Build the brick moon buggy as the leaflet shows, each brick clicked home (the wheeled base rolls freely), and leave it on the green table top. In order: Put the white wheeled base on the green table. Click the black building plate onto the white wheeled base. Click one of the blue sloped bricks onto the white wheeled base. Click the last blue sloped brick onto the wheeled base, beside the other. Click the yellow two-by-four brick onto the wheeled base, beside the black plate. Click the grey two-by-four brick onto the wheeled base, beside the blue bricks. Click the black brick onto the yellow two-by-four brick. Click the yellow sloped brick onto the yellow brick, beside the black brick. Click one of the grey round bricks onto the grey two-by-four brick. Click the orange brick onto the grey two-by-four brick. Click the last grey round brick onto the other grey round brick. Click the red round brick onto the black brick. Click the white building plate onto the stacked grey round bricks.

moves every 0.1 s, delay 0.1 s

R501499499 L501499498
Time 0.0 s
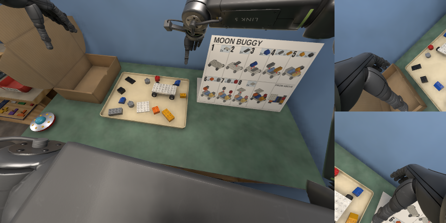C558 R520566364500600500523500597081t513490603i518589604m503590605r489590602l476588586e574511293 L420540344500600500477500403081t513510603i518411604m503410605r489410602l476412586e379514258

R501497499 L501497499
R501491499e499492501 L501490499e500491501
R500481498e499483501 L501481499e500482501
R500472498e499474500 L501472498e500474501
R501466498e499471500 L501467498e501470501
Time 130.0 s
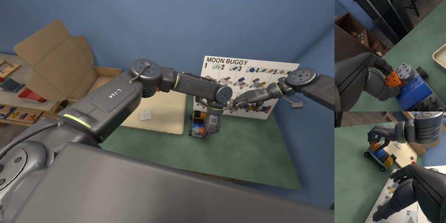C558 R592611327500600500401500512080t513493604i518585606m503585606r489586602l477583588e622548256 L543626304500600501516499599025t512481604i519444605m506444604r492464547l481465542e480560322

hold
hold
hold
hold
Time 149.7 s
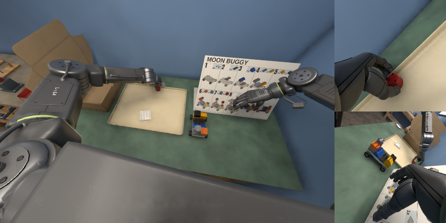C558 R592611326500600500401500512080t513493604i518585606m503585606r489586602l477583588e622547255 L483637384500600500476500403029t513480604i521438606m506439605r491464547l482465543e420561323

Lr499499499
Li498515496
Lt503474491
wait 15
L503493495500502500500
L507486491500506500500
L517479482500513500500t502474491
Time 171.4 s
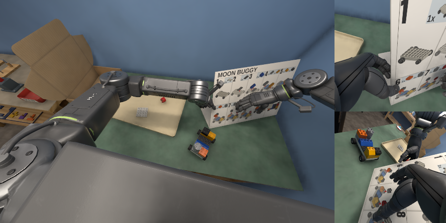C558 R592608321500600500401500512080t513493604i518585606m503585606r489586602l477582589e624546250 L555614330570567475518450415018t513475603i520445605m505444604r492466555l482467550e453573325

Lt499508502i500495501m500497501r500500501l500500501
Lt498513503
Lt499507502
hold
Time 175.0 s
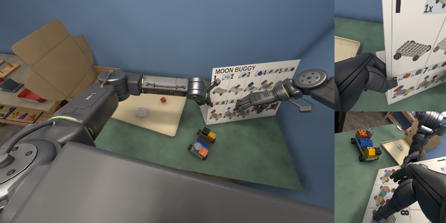C558 R592608321500600500401500512080t513493604i518585606m503585606r489586602l477582589e624546250 L553615336568566469510450414000t513467604i519456606m506456604r491465547l482465543e449572326

L488499522501507500500
L488499522500508500500
L488499522500508499500e491493502
L488499522500508499500e492493502
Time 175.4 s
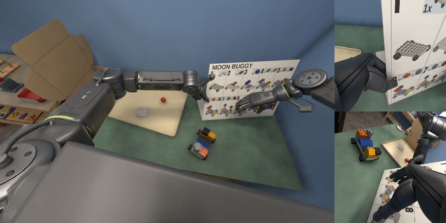C558 R592608321500600500401500512080t513493604i518585606m503585606r489586602l477582589e624546250 L549615343565567464503450413000t513467604i519456606m506456604r491465547l482465543e446570326

L488499522500508500500e494493502
L489499521500507500500e495495501
L490499519500507500500
L491499516
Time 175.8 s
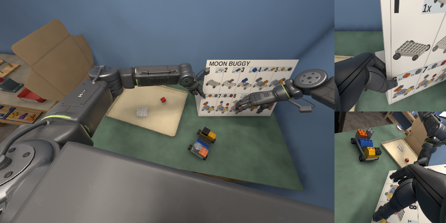C558 R592608321500600500401500512080t513493604i518585606m503585606r489586602l477582589e624546250 L546615350562566459496450414000t513467604i519456606m506456604r491465547l482465543e444568327

L492499513501504500500
L494499509501503500500
hold
L497499502
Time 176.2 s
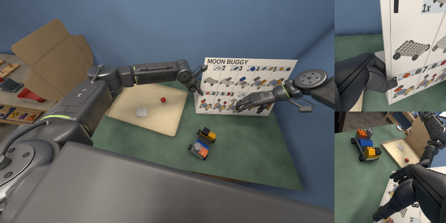C558 R592608321500600500401500512080t513493604i518585606m503585606r489586602l477582589e624546250 L544615353561567457492451413000t513467604i519456606m506456604r491465547l482465543e444568327

L498499501500501500500
hold
hold
hold
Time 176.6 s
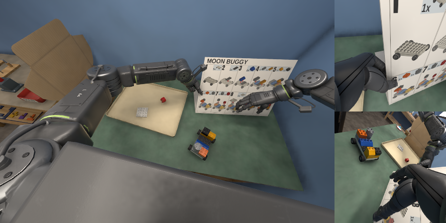C558 R592608321500600500401500512080t513493604i518585606m503585606r489586602l477582589e624546250 L544615354560567456492450414000t513467604i519456606m506456604r491465547l482465543e444568327

hold
Lt501493498i500504499m499503499
Lt501500500i500501500m500501500
Lt500501500i500499500m500499500
Lt500501500i499498500m500498500
Lt500501500i500495501m500497500
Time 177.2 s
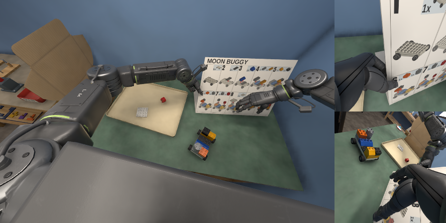C558 R592608321500600500401500512080t513493604i518585606m503585606r489586602l477582589e624546250 L544615354560567456492450414001t513469605i520456606m506455605r491465547l482465543e444568327

Lt500502500i500495500m500497500
Lt500508499i500491498m500492500r500500502l500502502
Lt500513499i500484499m500486500r500501503l500501502
Lt500516500i501481499m500483501r500501506l500502505
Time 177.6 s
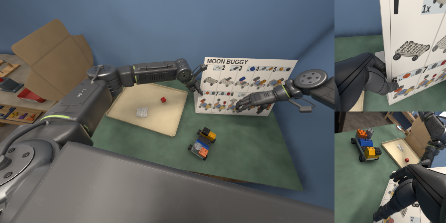C558 R592608321500600500401500512080t513493604i518585606m503585606r489586602l477582589e624546250 L544615354560567456492450414017t513476604i519448606m505446605r491465549l482466544e444568327

Lt500511500i501486500m500488501l500500503
hold
Lr500500502l501500501
Lr500500502
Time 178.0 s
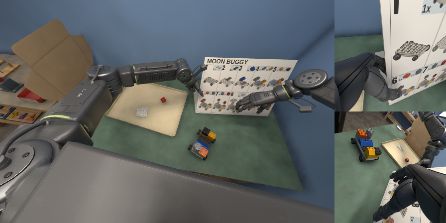C558 R592608321500600500401500512080t513493604i518585606m503585606r489586602l477582589e624546250 L544615354560567456492450414040t513487604i520434606m505434606r492466554l482467548e444568327

Ll500500501
Ll500500501
Lr500500501l500500501
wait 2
L497498500l501500501
L494496501
L488492504
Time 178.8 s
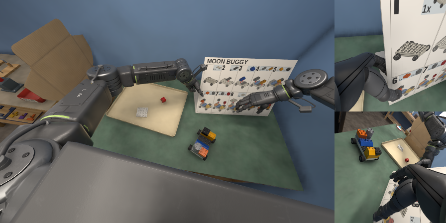C558 R592608321500600500401500512080t513493604i518585606m503585606r489586602l477582589e624546250 L544615354560567456492450414041t513487604i520434606m505434606r492466556l482467550e444568327

L480488508
L473484512
L467481515
L467481515
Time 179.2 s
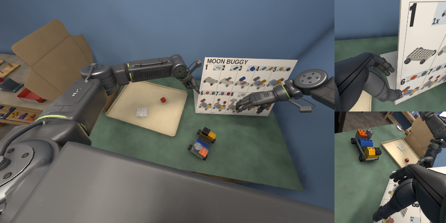C558 R592608321500600500401500512080t513493604i518585606m503585606r489586602l477582589e624546250 L537610358560567456492451413041t513487604i520434606m505434606r492466556l482467550e438566327

L471483513
L479487509
hold
L494496501
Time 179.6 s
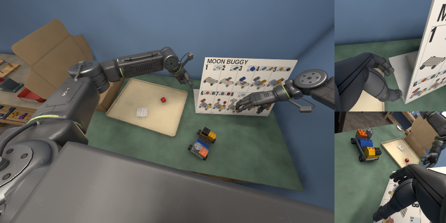C558 R592608321500600500401500512080t513493604i518585606m503585606r489586602l477582589e624546250 L529606361560567456492450414041t513487604i520434606m505434606r492466556l482467550e432564326

hold
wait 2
Li500499500m500501499
Lt500505501i499493501m499509496
Lt500514501i496485501m499522483
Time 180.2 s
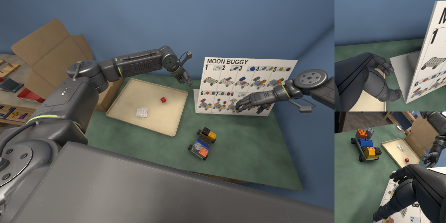C558 R592608321500600500401500512080t513493604i518585606m503585606r489586602l477582589e624546250 L529606361560567456492450414041t513488605i520432606m505437604r492466556l482467550e432564326

Lt500520500i495481499m499527467
Lt500518498i495485497m500517467
Li498492498m500506478
Li498497499m501502491
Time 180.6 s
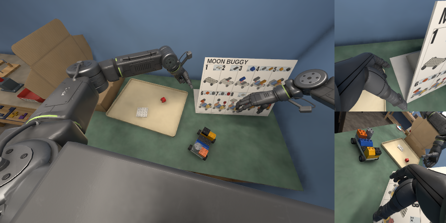C558 R592608321500600500401500512080t513493604i518585606m503585606r489586602l477582589e624546250 L529606361560567456492450414059t513509604i514412604m505462568r492466556l482467550e432564326

Lm501501495
hold
L496500499501498499500t500495501i499505501e497498500
L491502499502496498500t500489501i499510501m500500499e490499498
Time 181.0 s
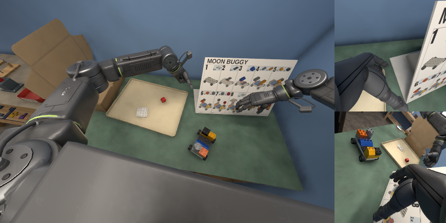C558 R592608321500600500401500512080t513493604i518585606m503585606r489586602l477582589e624546250 L529606361560567456492451413059t513510603i513413604m505463563r492466556l482467550e432563326

L483506498505491497500t500485501i500511501
L475510496509486495500t500487500i500512500
L465514494513481494500t500489500i500511500
L457518492516476493500t500495500i500506500m500500499
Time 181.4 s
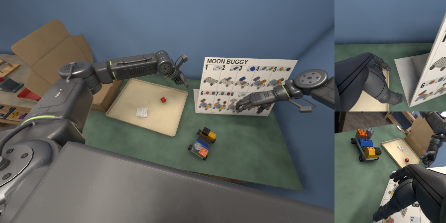C558 R592608321500600500401500512080t513493604i518585606m503585606r489586602l477582589e624546250 L522609361568567470502458409035t513493604i513428605m505463563r492466556l482467550e423565323

L452521491519473493500t500497500i500501500
L449523491521471494500t500498500i500502500
L449524491522470495500t500492500i500508500m500500499r500500499l500500499
L449525492523469497500t500499500i500501500m500500501r500501500l500501500e475535466
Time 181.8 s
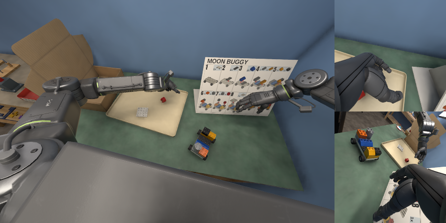C558 R592608321500600500401500512080t513493604i518585606m503585606r489586602l477582589e624546250 L507616360575565506528477407028t513489604i513433605m505463562r492466555l482467550e409574314

L453526492522471498500t500493499i500507499m499500500r500500499e484532470
L460525493519475499500t500502500i500497500m500500501r500500501l500500501e492531474
L470522495515481500500i500498500e497529477
L480519496510487501500e501525482
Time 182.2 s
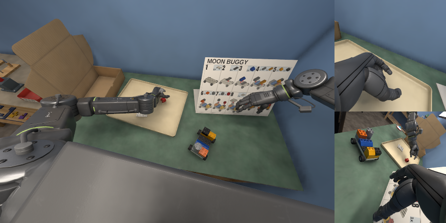C558 R592608321500600500401500512080t513493604i518585606m503585606r489586602l477582589e624546250 L494624359570559540553495415026t513487604i513434605m505463562r492466556l482467550e405584305

L488514498506492501500t500502500e502518488
Lr500500499
hold
hold
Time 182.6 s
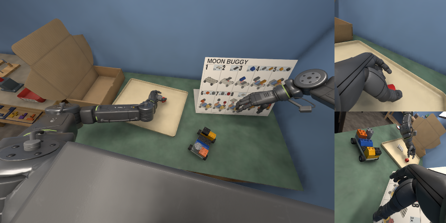C558 R592608321500600500401500512080t513493604i518585606m503585606r489586602l477582589e624546250 L491627359566558548559500419028t513489604i513433605m505463562r492466555l482467550e405588302

hold
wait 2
L500503499
L501508499e503508495
L501513499e504514490
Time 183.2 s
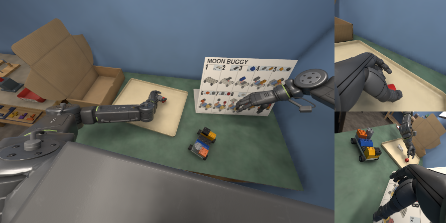C558 R592608321500600500401500512080t513493604i518585606m503585606r489586602l477582589e624546250 L491628359566558548559500419028t513489604i513433605m505463562r492466555l482467550e405589301

L500517500e505517487
L499518499e505517487
L499518499e505515489
L499516499
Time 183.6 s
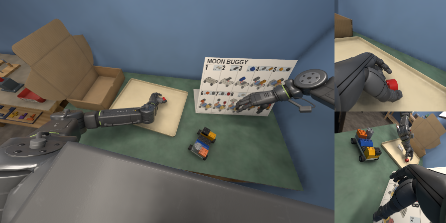C558 R592608321500600500401500512080t513493604i518585606m503585606r489586602l477582589e624546250 L491634359566558548559500419028t513489604i513433605m505463562r492466555l482467550e407594297

L499512499
L500507499
hold
hold
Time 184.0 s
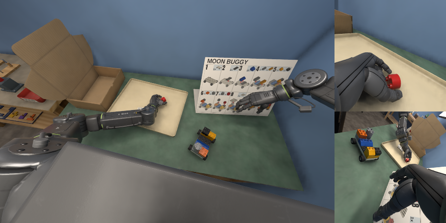C558 R592608321500600500401500512080t513493604i518585606m503585606r489586602l477582589e624546250 L491637359566558548559500419028t513489604i513433605m505463562r492466555l482467550e407596296

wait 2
Lt500495500i500505500
hold
Lt500495500i500505500
Lt500496500i500505500
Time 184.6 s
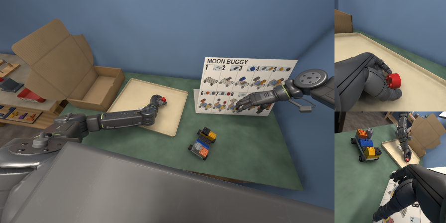C558 R592608321500600500401500512080t513493604i518585606m503585606r489586602l477582589e624546250 L492637359566558548559500419022t513485604i513437605m505463562r492466555l482467550e407596296

Lt500496500i500505500
Lt500496500i500505500
Lt500500499i500501500
Lt501494499i501506499m500500499l500500499
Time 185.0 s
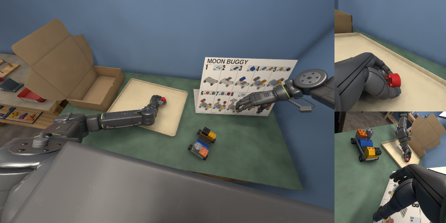C558 R592608321500600500401500512080t513493604i518585606m503585606r489586602l477582589e624546250 L492637359566558548559500419018t513482605i513440606m505463562r492466555l482467550e407596296

Lt501489498i502512497m500500497r500500498l500500498
Lt501485497i502515496l501500498
Lm500500497r500500497l501500498
Lt501485497i501515496m500500497l501500498
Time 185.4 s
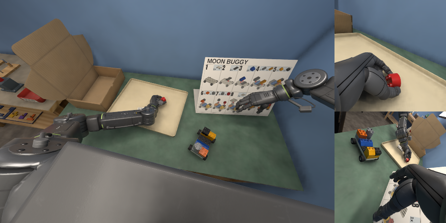C558 R592608321500600500401500512080t513493604i518585606m503585606r489586602l477582589e624546250 L491637359566558548559500419016t513481604i513442605m505463559r492466553l482467548e407596296

Lr500500498
Lm500500497r500500498l500500498
Lt501485496r500500498
hold
Lm500500498r500500498l500500498
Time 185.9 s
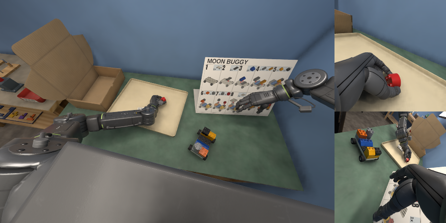C558 R592608321500600500401500512080t513493604i518585606m503585606r489586602l477582589e624546250 L492637359566558548559500419016t513481604i512442605m506463556r492466550l482467546e407596296

L499496500499501501500
L499490500498504502500
L499485501496508506500m500499498r500499499l500499499
L500482501493514511500
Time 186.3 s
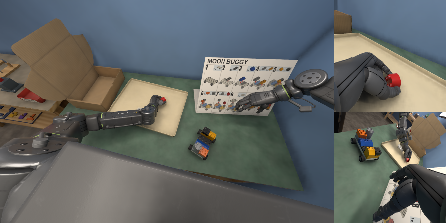C558 R592608321500600500401500512080t513493604i518585606m503585606r489586602l477582589e624546250 L491636359566559546557500418016t513481604i512442605m506463554r492467549l482467544e406594297

L500482502491520518500
L501483502489526524500
L501485502489530528500r500499499l500499499
L502487502490533530500e502459529
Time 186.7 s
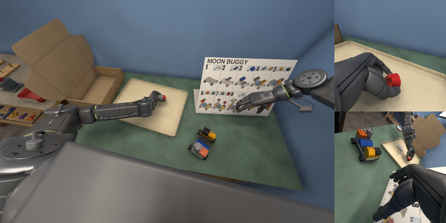C558 R592608321500600500401500512080t513493604i518585606m503585606r489586602l477582589e624546250 L492631360560575525538501408016t513481604i512442605m506462552r492466548l482466543e404584304

L502489502492534532500e508462529
L503491501495534533500e513466528
L503494500499534533500e516473525
L504496500502533533500e520477524
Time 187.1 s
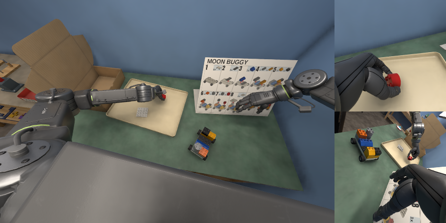C558 R592608321500600500401500512080t513493604i518585606m503585606r489586602l477582589e624546250 L492629359535594501503500400016t513481604i512442605m506462552r492465547l482465543e407574312

L503498499505533533500
L503500498508533533500
L503502497510533532500
L503505497513533531500
